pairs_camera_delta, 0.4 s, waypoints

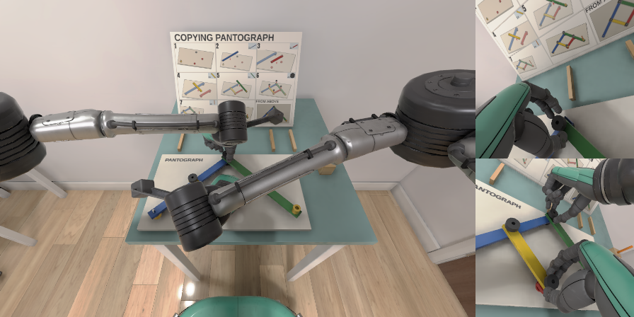R -33 114 447, -1 64 77, 34 -72 61, 17, tips 15 31 124, 24 62 125, 7 63 125, -10 43 56, -22 41 51. L -33 -15 554, 0 64 77, 36 71 -60, 29, tips 15 -25 124, 24 -69 125, 6 -69 125, -10 -40 66, -22 -39 60. Base. Head 0 40. Camera 473, 0 -64 -77

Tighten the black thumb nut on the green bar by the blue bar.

R: position x=+0 y=+0 z=+1 rotation rx=+0.0 ry=-2.2 rz=-2.7 grip=+5 thumb thumb_x=+0 thumb_y=-3 thumb_z=+0 index index_x=+0 index_y=+4 index_z=+1 middle middle_x=+0 middle_y=+3 middle_z=+0 ring ring_x=-1 ring_y=+0 ring_z=+0 little little_x=+0 little_y=+0 little_z=+0 | L: position x=+1 y=+0 z=+0 grip=-10 thumb thumb_x=+0 thumb_y=-4 thumb_z=+1 index index_x=-1 index_y=+6 index_z=+0 middle middle_x=+0 middle_y=+6 middle_z=+0 little little_x=+0 little_y=+0 little_z=+0 | base forward=+0 left=+0 turn_left=+0.0
